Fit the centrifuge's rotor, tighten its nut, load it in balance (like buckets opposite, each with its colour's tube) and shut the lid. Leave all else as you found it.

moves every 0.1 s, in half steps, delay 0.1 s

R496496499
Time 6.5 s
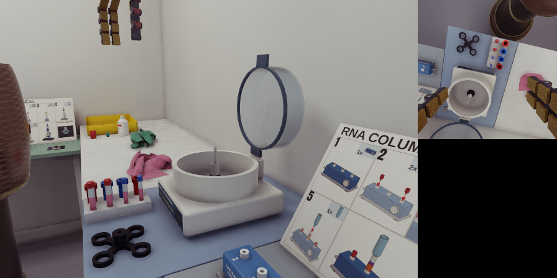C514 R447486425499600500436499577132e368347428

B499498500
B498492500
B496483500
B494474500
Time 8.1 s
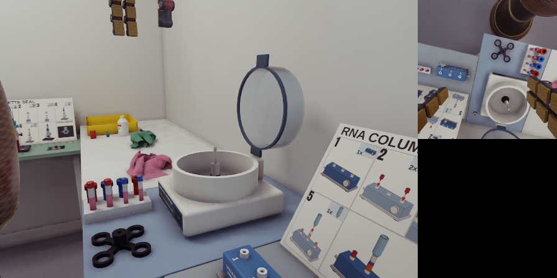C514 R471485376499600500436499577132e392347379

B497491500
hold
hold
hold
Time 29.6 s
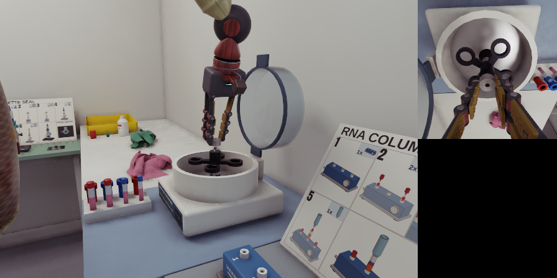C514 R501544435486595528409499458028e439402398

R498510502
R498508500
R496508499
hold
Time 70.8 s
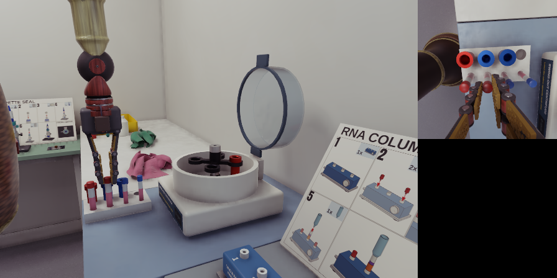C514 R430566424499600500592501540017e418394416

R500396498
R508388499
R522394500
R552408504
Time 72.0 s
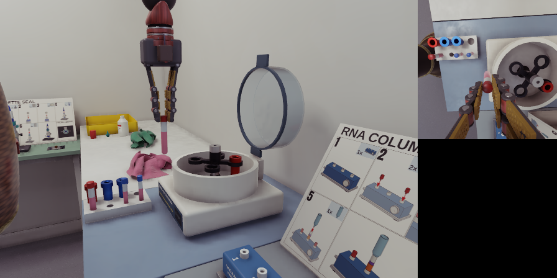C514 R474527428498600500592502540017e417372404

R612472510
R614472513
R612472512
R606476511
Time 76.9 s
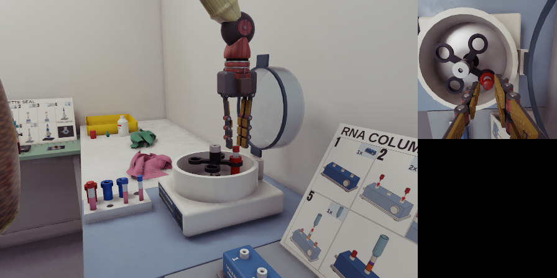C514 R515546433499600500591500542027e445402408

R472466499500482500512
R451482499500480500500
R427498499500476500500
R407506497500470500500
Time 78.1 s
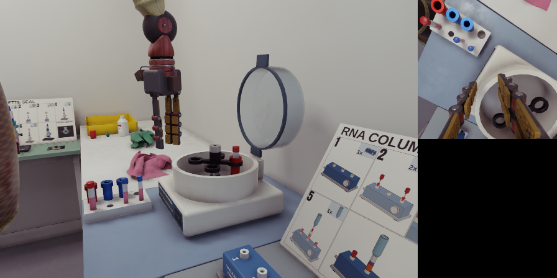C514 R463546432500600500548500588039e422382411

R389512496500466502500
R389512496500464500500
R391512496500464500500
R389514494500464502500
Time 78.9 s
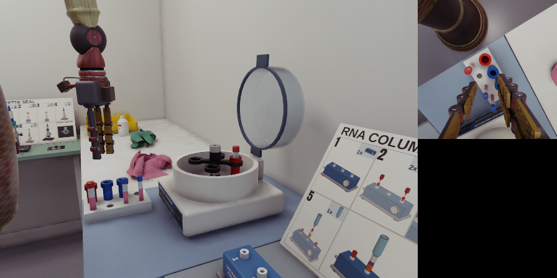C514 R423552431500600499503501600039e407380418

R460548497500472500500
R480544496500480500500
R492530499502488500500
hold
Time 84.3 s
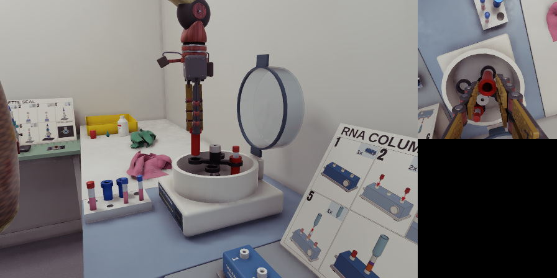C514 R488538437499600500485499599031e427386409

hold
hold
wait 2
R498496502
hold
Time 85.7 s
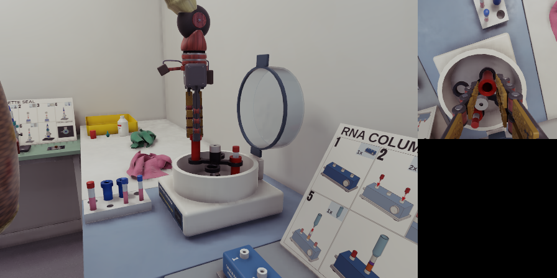C514 R488544437499600500485499599031e430390410

R496550499
R498548502
R494542499
R496528499500500498500
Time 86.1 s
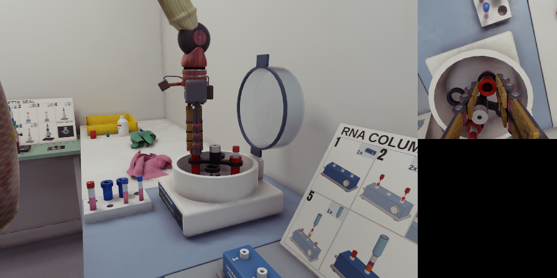C514 R488553437499600500485500599032e433396412

R496514499
hold
hold
hold
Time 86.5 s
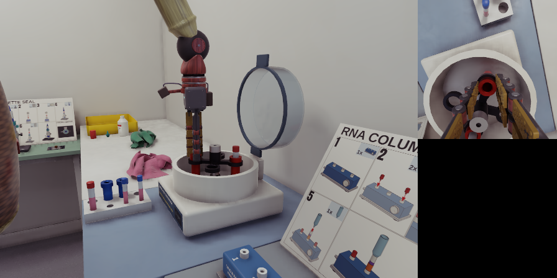C514 R488556437499600500485500599032e434399413

hold
R498496498500500500510
R498496498500500500508
hold
hold
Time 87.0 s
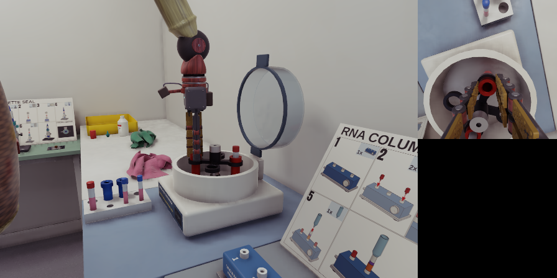C514 R488556437499600500485500599032e434399413

hold
hold
R498492500
R498474500
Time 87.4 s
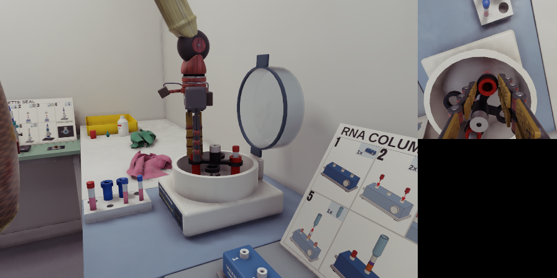C514 R488556437499600500485500599040e434399413

R496454499
R486450497
R475462493500500500488
R452486487
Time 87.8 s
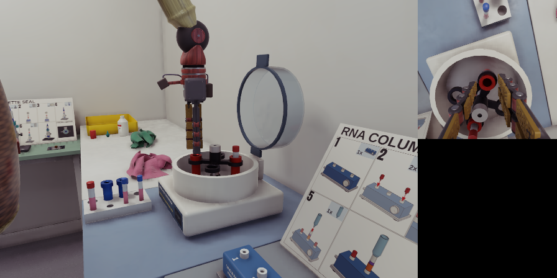C514 R487550437500600500485499599040e431394411

R434502482
R409518475
R398522471
R388524469
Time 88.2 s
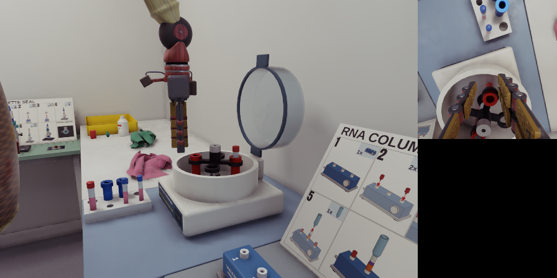C514 R472550433500600500485500599035e424389410

R388522469
R388524469
R390526468
R390526468
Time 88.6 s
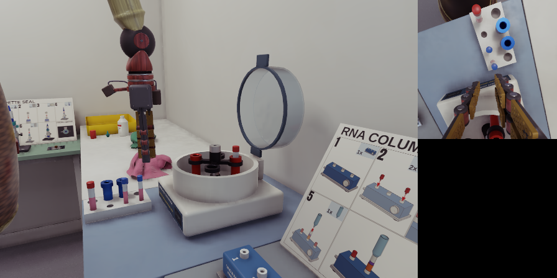C514 R453555428500600500485500599028e419387410

R392524468
R398522471
R409518475
R431514479
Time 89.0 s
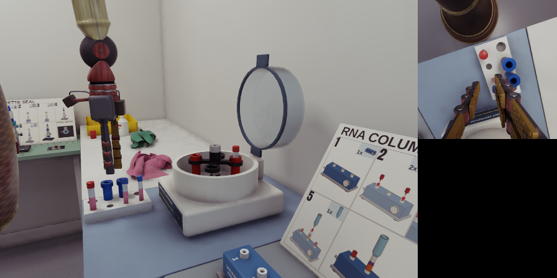C514 R429560421500600500485500599028e413388412

R452510485
R475504491
hold
hold
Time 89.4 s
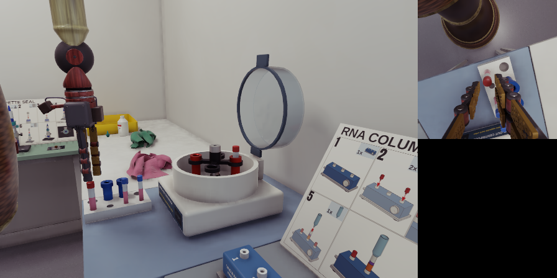C514 R420563419500600500485500599028e409389411

hold
hold
hold
R499498496
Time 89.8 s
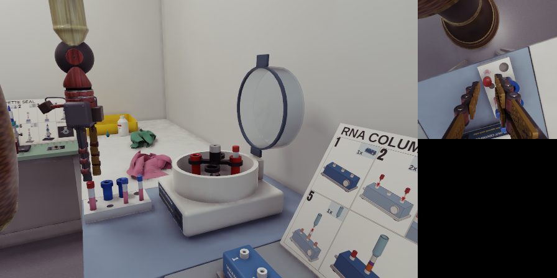C514 R421562419500600500485500599028e409389411

hold
hold
hold
R498512498
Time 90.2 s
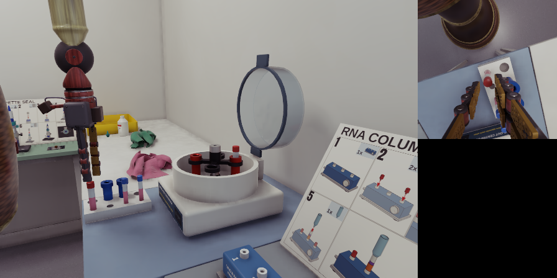C514 R421563419500600500485500599028e409389411

R498524500500500500486
R496530497
R498524498
R498514498
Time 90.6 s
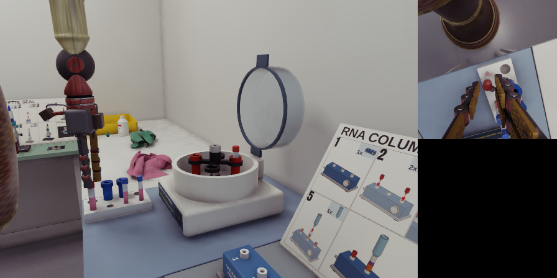C514 R421568419499600500485500599026e410395412

hold
hold
hold
hold
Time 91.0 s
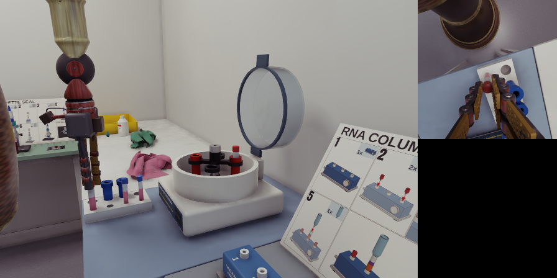C514 R420569419499600500485500599017e410396412

hold
hold
R498472498
R498446498
R500418498
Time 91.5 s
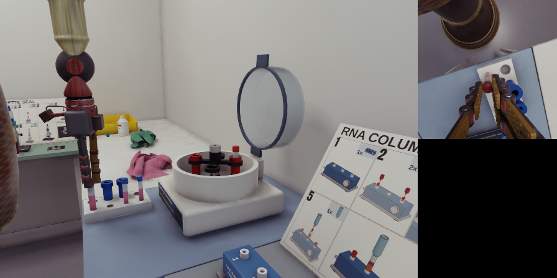C514 R421566419500600500484500599017e409394411

R499406496
R504398499
R512398500
R535410508
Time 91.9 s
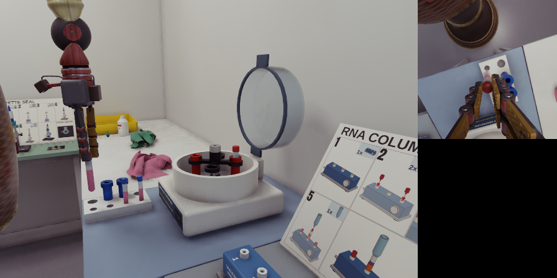C514 R422545419500600500485500599017e401374406

R560426515
R584448520
R599464524
R605474525
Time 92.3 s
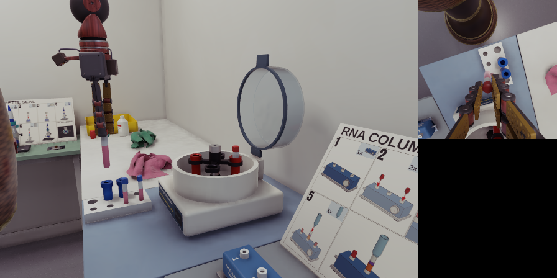C514 R434534423499600500484500599017e400368403

R607478528
R603480525
R601480525
R603478527
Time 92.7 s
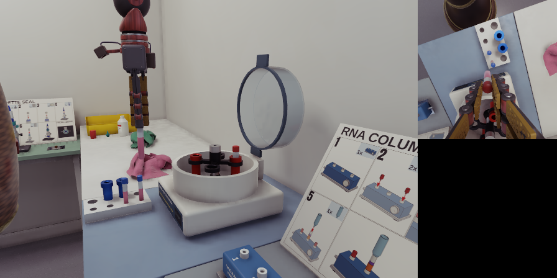C514 R456531429499600500485500599017e408370404

R603480527
R599482526
R593482523
R578484520
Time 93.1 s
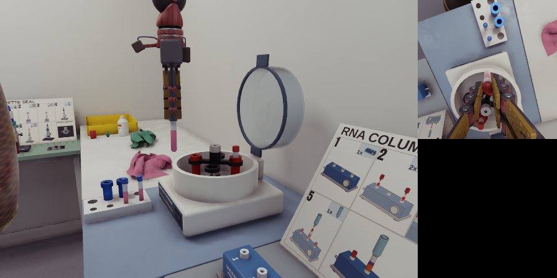C514 R476528434499600500485500599017e417375406

R560490515
R535502508
R517512505
R504512501
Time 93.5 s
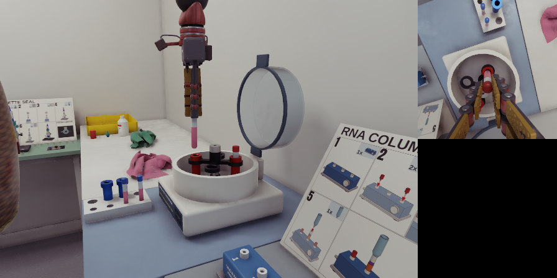C514 R488528437499600500485500599017e424379408

hold
hold
hold
hold
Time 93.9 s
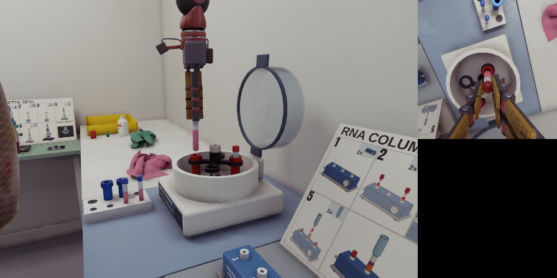C514 R488529437499600500485500599017e424380408

hold
R498496502
hold
hold
Re517502507
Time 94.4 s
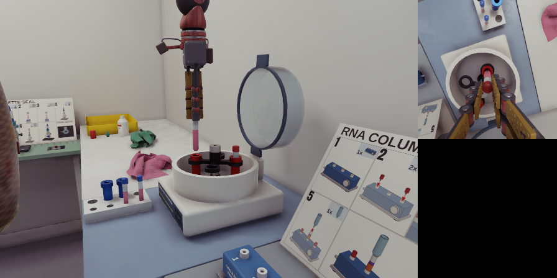C514 R488529437499600500485500599017e424380408

hold
hold
R496508499
R496518497
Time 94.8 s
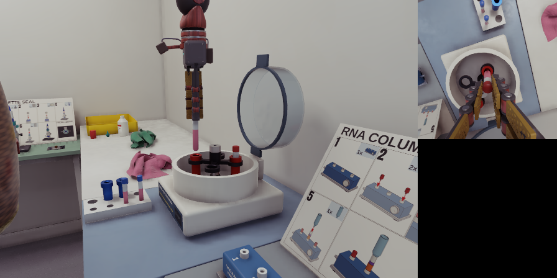C514 R488529437499600500485500599017e425380409

R496526497
R500526500
R498536500
R498548500
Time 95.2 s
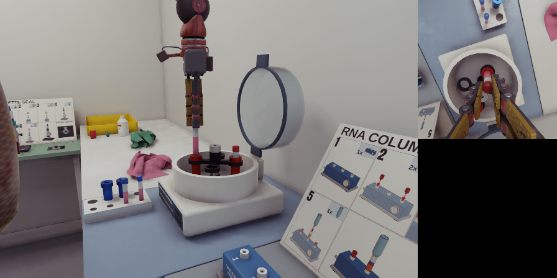C514 R488536437499600500485500599017e428384410

R496556497
R498556500
R498546500
R498532500
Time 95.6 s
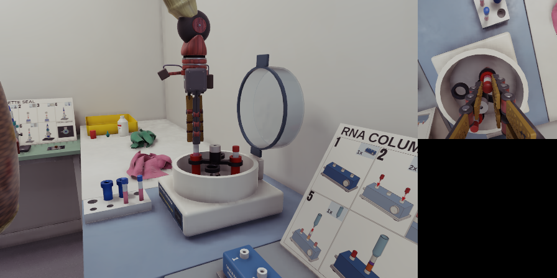C514 R488547437499600500485500599017e431390411

R498514500
hold
hold
hold
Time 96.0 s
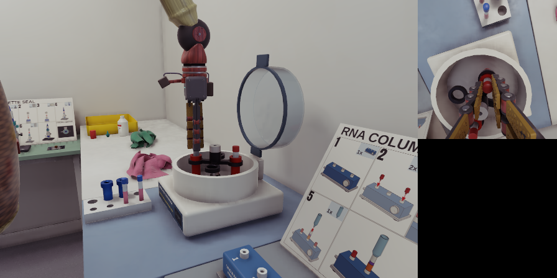C514 R488550437499600500485500599017e433393412

hold
R498498500500500500511
hold
hold
hold
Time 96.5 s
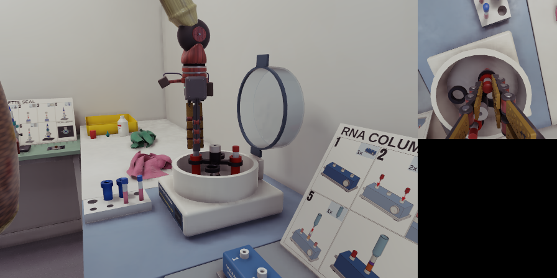C514 R488550437499600500485500599017e433394412

hold
hold
hold
hold
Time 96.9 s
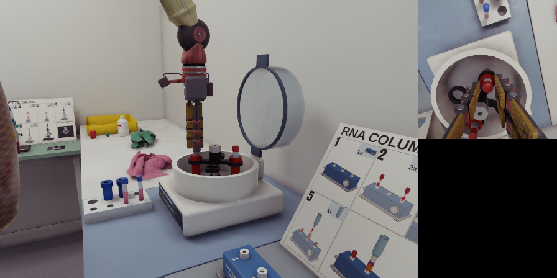C514 R488550437499600500485500599028e433393412

R498484500
R498460498500502500500
R494446499
R486452499500504500500
